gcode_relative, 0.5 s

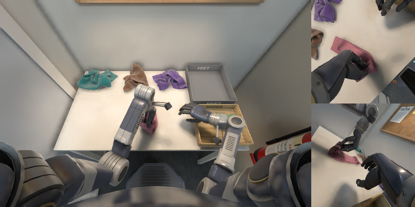R 407 -159 883, 29 50 -82, 42 70 57, 45, tips 15 16 124, 21 77 125, 4 77 125, -12 77 121, -28 79 109. L 371 34 864, -56 17 -81, -77 26 58, 4, tips 14 -35 126, 21 -54 126, 4 -54 126, -13 -48 122, -28 -49 109. Base. Head 0 58. Camera 102 -1 1508, 53 0 -85, 0 -100 0

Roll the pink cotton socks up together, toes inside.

T1 G91 G1 X0.0 Y0.0 Z0.0 A0.0 B0.0 C0.0 S45.5
T2 G91 G1 X3.3 Y-1.9 Z0.2 A1.9 B4.3 C3.7 S0.0
